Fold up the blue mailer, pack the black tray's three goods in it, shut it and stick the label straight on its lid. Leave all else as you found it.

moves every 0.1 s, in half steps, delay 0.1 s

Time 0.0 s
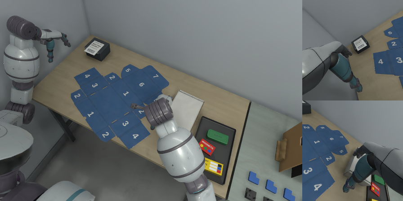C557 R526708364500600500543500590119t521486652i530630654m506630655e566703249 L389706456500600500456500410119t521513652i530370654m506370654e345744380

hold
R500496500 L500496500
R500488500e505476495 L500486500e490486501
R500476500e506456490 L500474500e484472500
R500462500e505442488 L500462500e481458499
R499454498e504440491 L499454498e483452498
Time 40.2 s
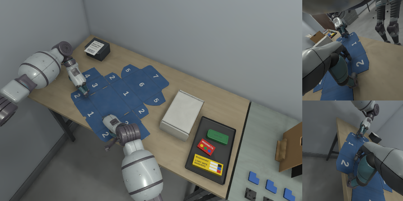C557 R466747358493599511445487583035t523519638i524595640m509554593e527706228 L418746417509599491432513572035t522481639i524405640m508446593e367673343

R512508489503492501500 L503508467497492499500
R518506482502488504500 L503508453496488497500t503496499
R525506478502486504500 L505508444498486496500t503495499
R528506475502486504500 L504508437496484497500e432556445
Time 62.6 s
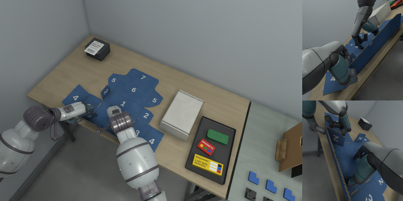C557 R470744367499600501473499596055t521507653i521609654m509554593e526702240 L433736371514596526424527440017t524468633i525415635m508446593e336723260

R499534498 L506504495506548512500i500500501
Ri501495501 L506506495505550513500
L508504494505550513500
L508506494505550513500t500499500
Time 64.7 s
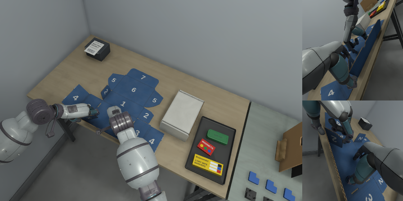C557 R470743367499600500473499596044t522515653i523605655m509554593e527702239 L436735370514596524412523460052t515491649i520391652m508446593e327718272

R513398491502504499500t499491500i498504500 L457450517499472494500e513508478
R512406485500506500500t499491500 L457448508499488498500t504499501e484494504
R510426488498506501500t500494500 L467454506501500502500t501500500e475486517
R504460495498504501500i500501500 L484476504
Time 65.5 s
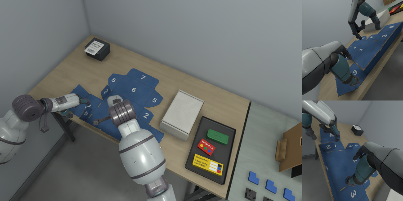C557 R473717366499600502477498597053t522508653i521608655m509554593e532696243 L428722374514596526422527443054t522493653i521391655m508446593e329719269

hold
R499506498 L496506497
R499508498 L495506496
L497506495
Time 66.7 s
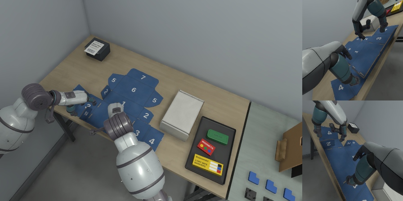C557 R475718355502600507489493599042t522515650i521601651m509554593e534699234 L436719375508599511414513450054t522493653i521391655m508446593e334716283

R511508429507524496500t502506486i503491487 L572492508483526511500e568476584
R509512430509520495500t501506493i502491492 L576508504489530505500e564484559
R508516431509518495500t500506499i501491498 L573528499496530502500e553492534
R504526433511514495500t500504500i500497500 L547560496500520500500e528504502
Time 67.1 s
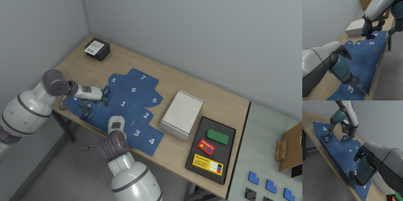C557 R478719341505599513504487599026t524525633i525589635m509554593e534704219 L450719376501600500406501466054t522493653i521391655m508446593e346711301

R497534437512510494500t500501500i501497500 L520588494e504516473
R493542438512508494500i500499500 L500606491e492524457
R492542441512508494500t500503500 L493602490e490522458
R497542441511506495500t500504500 L495578494500500500500
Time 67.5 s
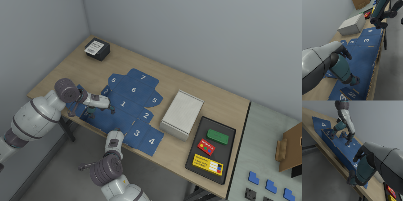C557 R478726329510597520511479597022t524528633i526585635m509554593e533708202 L455736374501600500404501472054t522493653i521391655m508446593e349713298

R502544443510506497500t500503499i501496499m500500499 L496552497
R512548449508504498500t499500500i500499500m499500500 L500532500
R518554460t500500499i500499500 L499536498t499499500
R520562483499500498500t500501500i500502500m500500501 L499538498
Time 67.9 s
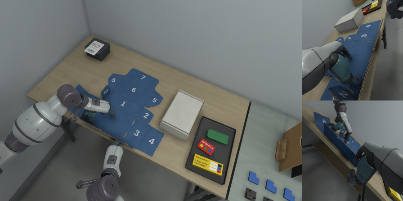C557 R479734318514595526513472595018t524531633i526583635m508554592e531709185 L454743374501600500404501472055t522494653i521391655m508446593e349715295

R519560506 L497538499
R514542513i500501500e502500499
Lt500497501
R502500508 Li501501500
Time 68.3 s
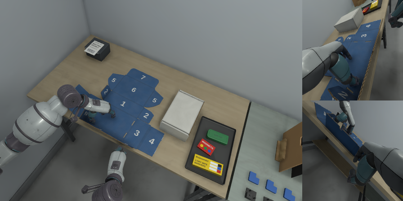C557 R482744317514596526513473595017t524532633i526584635m509554593e531708179 L455743374501600500404501472055t521494653i521391655m508446593e349715295

R501498506
hold
Lt500496500
hold
R503496510
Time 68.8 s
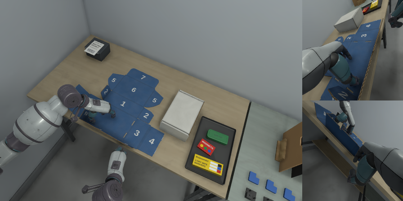C557 R482744317514596526513472595017t524532633i526584635m509554593e532708179 L455743374500600500404500472055t521494653i521391654m508446593e349715296

R504494512
R505494513 Lt500495501
hold
Li501502501
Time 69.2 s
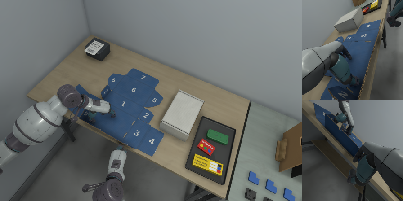C557 R482743318514596526513472595017t524532633i526584635m509554593e532708180 L455743374500600500404500472055t521494653i521391654m508446593e349715295

hold
Lt500494501
hold
R511496521
R524490542 Lt500496500i501502500
R527486558 Lt500492500i501507500m500500498
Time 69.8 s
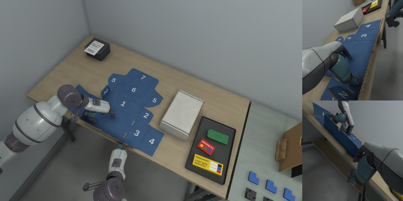C557 R483742320514596526513472595017t524532633i526584635m509554593e532708181 L454743374500600500404500472055t521493653i521391655m508446593e349715296

R525486562e508498552 Lt500487500i501512500m500501496
R517484563e504500556 Lt500486500i501513500
R510484564e500502558 Lt500489500i501509500m500500496
R500484565e492506560 Lt500491500i501507500m500500496
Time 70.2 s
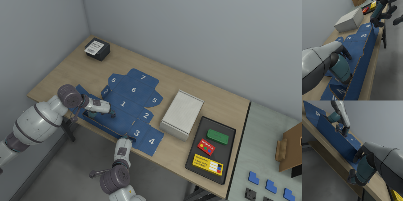C557 R488739331514596526513472595016t524532633i526583635m509554593e533708191 L455743374500600500404500472055t521494653i521392654m508446589e349715296

R491488565e484508562 Lt500493500i501505500m500500496
R476492559i500502500e476512559 Lt500494501i501504501m500500496
R464496552e470514556 Lt500495501i501503501
R454500541499496498500e471514549 Li501502501m500499500
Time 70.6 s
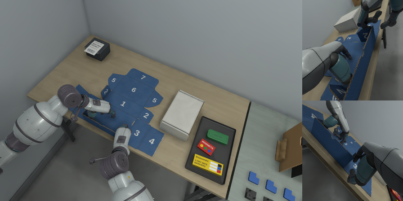C557 R485737343514596526513472595017t524532633i526584635m509554593e531709203 L455743374500600500404500472055t521495653i521392654m509446584e349715296

R452500533498490496500e479508542 Lt500496500m500500503
R460504523496476493500i500501501e510488533 Lm500500504
R478504514493462490500i499501501e544466525 Lt500495500
R489506505492454488500e567450522 Lt500496500
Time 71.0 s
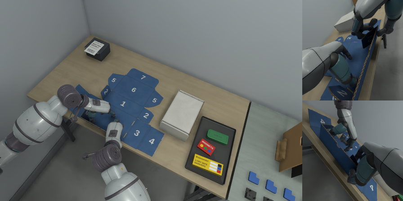C557 R476736348515595526502474596018t524532633i526585635m509554593e527710211 L455743374501600500404501472055t522494653i521391655m508446587e349715295

R495506503492452488500 Li500502500
R492506502492450488500i500499500 Lt500497501m500500501
R492504502490450489500 Li500501500
R492506502490450489500t499501500 Lm500500502
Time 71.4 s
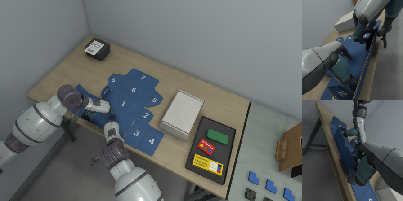C557 R474737348515595526468480592018t525532633i525585636m509554593e540700216 L455743374501600500404501472055t521495653i521392654m508446588e349715295

R492506502490452489500i500499499
R495504503493464495500 Lm500500502
Rt499502500
hold
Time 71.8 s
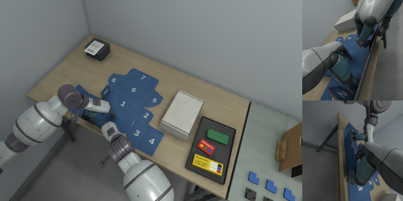C557 R472737348514595526443486581019t527531634i525585636m509554593e549690223 L455743374500600500404500472055t521495653i521392654m508446590e349715296

Rt496503500 Lt500497500
Ri500498499
Rt495504500 Lm500500501
Rt494504499
R501502506500506500500t494500499i500501498
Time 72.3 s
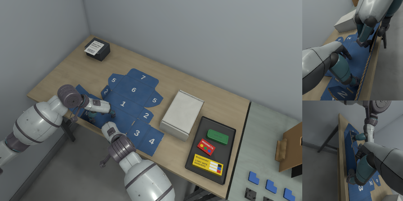C557 R472737347514596526443486581019t527531634i525585636m509554593e550689223 L455743374500600500404500472056t521495653i521392654m508446591e349715295

R505500509503524505500t493496500i499505498
R510498511506542512500t493491503i498510502
R514496511507552514500t492489505i498511505
R516494510509556513500t494490505i497510506e441560467 L496538500501500497500
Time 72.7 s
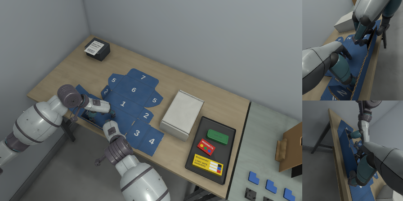C557 R473736349513596525461481590028t521526635i524593636m509554593e545694220 L455743374501600500404500472055t522494653i521392654m508446591e349715295

R517494507509556513500t496493503
R521488503508552512500t499496502
R533474490507544510500t504501500i500498500
R540456482505532506500t507503499i501496499
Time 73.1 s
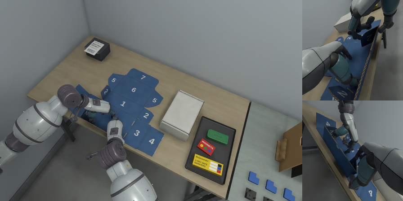C557 R477733349513596525498475597040t516517640i523600641m509554593e534706214 L455743374501600500404501472055t522495653i521392654m508446591e349715295

R536446475501514502500t506504498i501496499
R537450481497494499500
R555474494493472499500i500499500
R578496507490456503500e611408484
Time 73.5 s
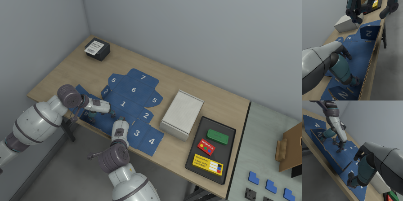C557 R485723344513596526504474596034t523521638i524596640m509554593e535705210 L455743374501600500404501472055t522494653i521391654m508446591e349715295

R591506512488450506500e618390485
R592506514488450508500e606386493
R588504514488450508500e589390502
R588504514488450508500
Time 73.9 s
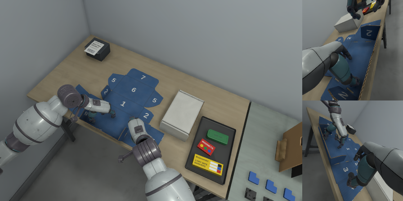C557 R501724345503598521471480594034t523521638i523596640m509554593e556686207 L455743374501600500404501472056t522495653i521392654m508446591e349715295

R586504515488452508500
R586508515488452508500
R579522514490450507500
R572540513492448506500
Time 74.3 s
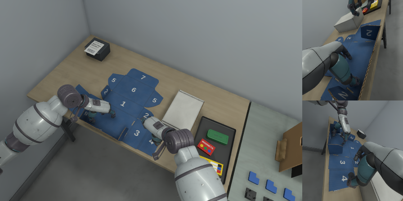C557 R517724346494599514442485580034t523521638i523596640m509554593e567669211 L455743374501600500404501472056t522495653i521392654m508446591e349715295

R557566511496448505500
R544582511498452501500
R519586511498470501500
R499572512
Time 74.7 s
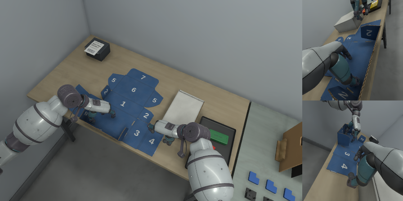C557 R527738347488599509419485557034t523521638i523596640m509554593e564671220 L455743374501600500404501472056t522495653i521392654m508446591e349715295

R492554511
R493538508
R492524511
R488516511
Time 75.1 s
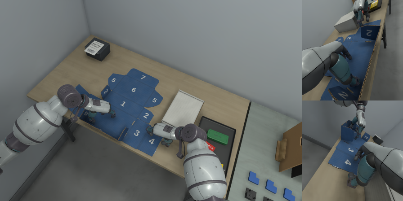C557 R526747348488599508418485555034t523521638i523596640m509554593e560676224 L455743374501600500404501472056t522495653i521392654m508446591e349715295

R484510513
R484508513
hold
R495508507500500500500
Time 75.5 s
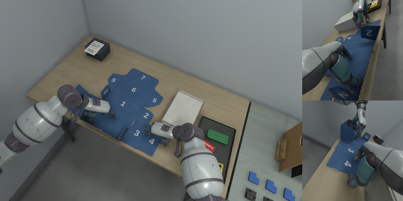C557 R523747350488599508418486555035t523520638i523596640m509554593e559677226 L455743374501600500404501472056t522495653i521392654m508446591e349715295

hold
Rt500501501
hold
R495502507e504496503
R495494507t501502500
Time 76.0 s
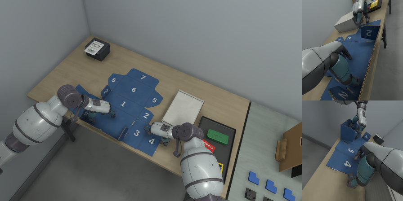C557 R523747350489599508418486555035t523520639i523596640m509554593e559677226 L455743374501600500404501472056t521495653i521392654m508446591e349715295

R494482510
R492470511t501503499
R485458514
R477452516t500504498
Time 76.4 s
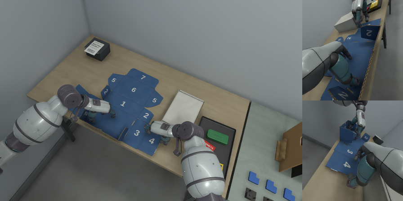C557 R523744351489599508418486555036t524518640i523596640m509554593e560675226 L455743374501600500404501472056t522495653i521392654m508446591e349715295

R463448524t500505498
R448450531t500506497
R434460538e491492536
R425478543t499506497e486498543
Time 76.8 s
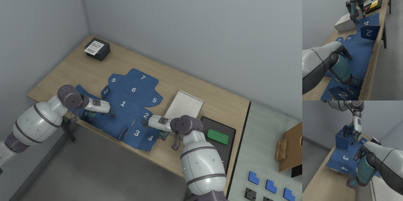C557 R518732353489599508418487556037t524518640i523596640m509554593e561671228 L455743374500600500404501472056t521495653i521392654m508446591e349715295

R423496548t500504498
R426514544
R467506523t500500501
R527480491t500499502
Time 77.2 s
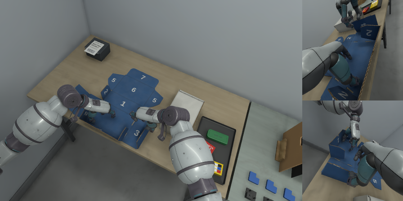C557 R503729361489599507418486555030t523525636i523596640m509554593e557672237 L454743374500600500404500472055t522494653i521391654m508446591e349715295

R572462474t500498502
R580458482
R557472525t500498501e509476513
R529486575
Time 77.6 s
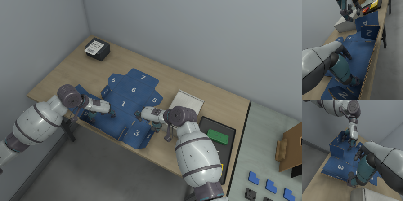C557 R513723358488599509418485555032t523523638i523596640m509554593e561669233 L455743374500600500404501472056t521495653i521392654m508446591e349715295

R507508606
R501524612
R503550599
R504572583
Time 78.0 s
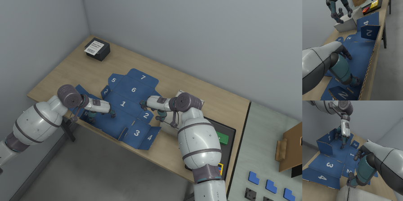C557 R516722374487599508418485555034t523521639i523596640m509554593e555667248 L455743374501600500404501472056t522495653i521392654m508446591e349715296

R504594556e444518558
R503606532e453524535
R500596513e464526518
R499568507e475520508
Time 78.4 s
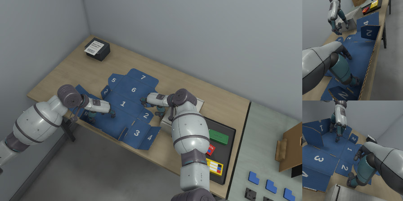C557 R517738385487599507418485555034t523521639i523596640m509554593e543670261 L455743374501600500404501472056t522495653i521392654m508446591e349715296

R497534508
R491520509
R485516510
R486512512
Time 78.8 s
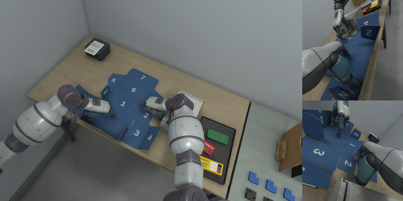C557 R516747386488599508418486555034t523521639i523596640m509554593e539673263 L455743374501600500404501472056t522495653i521392654m508446591e349715295

R489508510
hold
hold
R496506506
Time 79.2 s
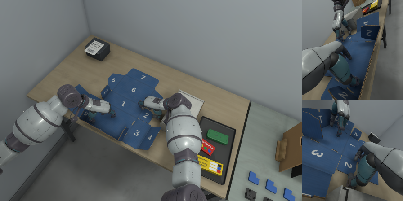C557 R514748387488599508418486555035t523520639i523596640m509554593e538673264 L455743374501600500404501472056t522495653i521392654m508446591e349715295

R496498506t500502499
R495488507
R493476508t500503499
R488468511
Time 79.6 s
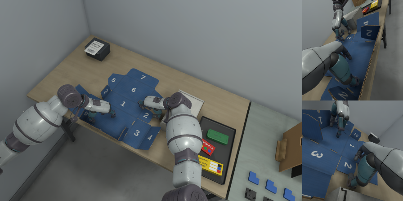C557 R514746387489599508418486555036t523519639i523596640m509554593e539673264 L455743374501600500404501472056t522495653i521392654m508446591e349715295

R479460515
R470452520t500504498
R455452527
R443460534e490482525
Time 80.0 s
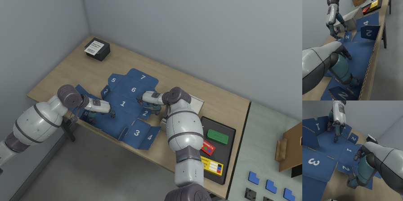C557 R511736389489599508418486556035t523520639i523596640m509554593e540670264 L455743374501600500404501472056t522495653i521392654m508446591e349715295

R434478538t500503499e479486533
R431494542t501502500e469492536
R433514541t501501500
R441532539t501500501
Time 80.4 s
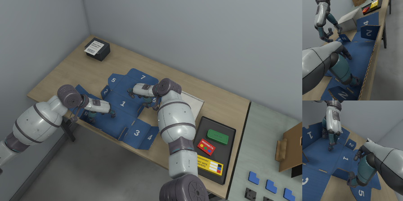C557 R498731396488599508418486555031t523523637i523596640m509554593e537667270 L455743374500600500404501472055t522494653i521392654m508446591e349715295

R452548533t500499501
R461562529t500499501
R474572520t500499501
R483572515t500499501
